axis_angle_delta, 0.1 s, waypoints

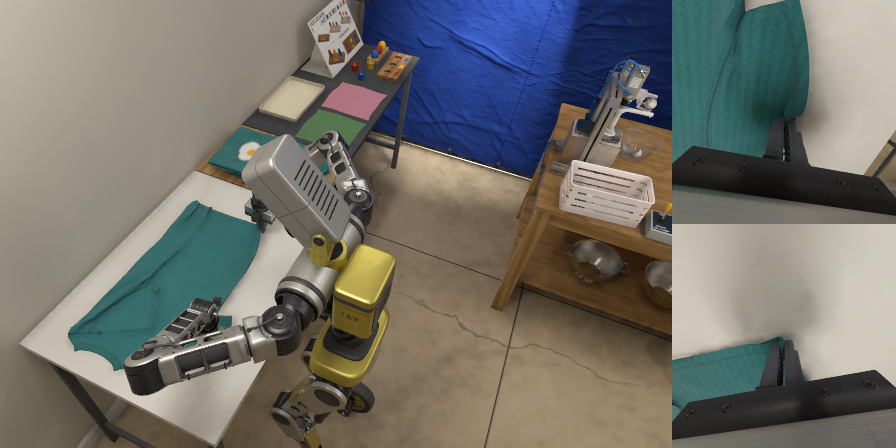R 442 -310 14, 5 0 -100, -100 -1 -5, 5. L 322 182 14, 0 -1 -100, -100 -1 0, 4. Base. Camera -282 736 1385, 26 -63 -73, -91 -42 4

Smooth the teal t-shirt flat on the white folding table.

right position: 0.1 0.0 -0.1; rotation: -0.21 0.97 0.10 0.4; gripper: 0.0
left position: 0.3 0.1 -0.1; rotation: 0.26 0.24 0.93 0.4; gripper: 0.5
base: 0.0 0.0 0.0
